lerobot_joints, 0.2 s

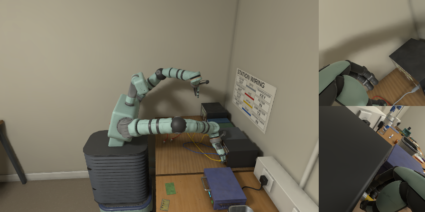R joints 119 49 -117 70 -125 96 -73, 694 -300 45, 17 1 -99, 4 -100 0, 10, tips 13 28 104, 20 51 105, 6 50 105. L joints 154 29 -123 58 -115 135 -99, 619 103 324, 18 1 -98, 1 -100 -1, 28, tips 13 -19 105, 20 -60 105, 6 -60 106. Torso joints 105. Base. Camera 311 -1135 822, 1 91 -42, 100 -3 -4
{"right_j1.pos": 118.6, "right_j2.pos": 49.3, "right_j3.pos": -116.9, "right_j4.pos": 69.6, "right_j5.pos": -124.9, "right_j6.pos": 96.0, "right_j7.pos": -72.8, "right_grip.pos": 12, "right_thumb_x.pos": 12.6, "right_thumb_y.pos": 28.4, "right_thumb_z.pos": 104.3, "right_index_x.pos": 19.6, "right_index_y.pos": 51.1, "right_index_z.pos": 105.2, "right_middle_x.pos": 5.7, "right_middle_y.pos": 50.0, "right_middle_z.pos": 104.8, "left_j1.pos": 154.4, "left_j2.pos": 29.0, "left_j3.pos": -123.3, "left_j4.pos": 57.6, "left_j5.pos": -114.8, "left_j6.pos": 135.0, "left_j7.pos": -98.8, "left_grip.pos": 35, "left_thumb_x.pos": 12.8, "left_thumb_y.pos": -18.9, "left_thumb_z.pos": 104.6, "left_index_x.pos": 20.4, "left_index_y.pos": -59.8, "left_index_z.pos": 105.1, "left_middle_x.pos": 5.5, "left_middle_y.pos": -59.8, "left_middle_z.pos": 105.6, "t1.pos": 104.8, "forward.pos": 0.0, "left.pos": 0.0, "turn_left.pos": 0.0}

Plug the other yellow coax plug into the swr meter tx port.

{"right_j1.pos": 118.3, "right_j2.pos": 48.8, "right_j3.pos": -116.8, "right_j4.pos": 68.6, "right_j5.pos": -124.9, "right_j6.pos": 95.7, "right_j7.pos": -73.1, "right_grip.pos": 0, "right_thumb_x.pos": 14.1, "right_thumb_y.pos": 41.9, "right_thumb_z.pos": 99.6, "right_index_x.pos": 18.4, "right_index_y.pos": 43.2, "right_index_z.pos": 102.5, "right_middle_x.pos": 4.9, "right_middle_y.pos": 45.3, "right_middle_z.pos": 103.1, "left_j1.pos": 154.3, "left_j2.pos": 29.0, "left_j3.pos": -123.3, "left_j4.pos": 57.4, "left_j5.pos": -114.8, "left_j6.pos": 135.0, "left_j7.pos": -98.9, "left_grip.pos": 35, "left_thumb_x.pos": 13.0, "left_thumb_y.pos": -18.7, "left_thumb_z.pos": 104.6, "left_index_x.pos": 21.0, "left_index_y.pos": -60.4, "left_index_z.pos": 105.3, "left_middle_x.pos": 5.0, "left_middle_y.pos": -60.5, "left_middle_z.pos": 105.2, "t1.pos": 104.8, "forward.pos": 0.0, "left.pos": 0.0, "turn_left.pos": 0.0}
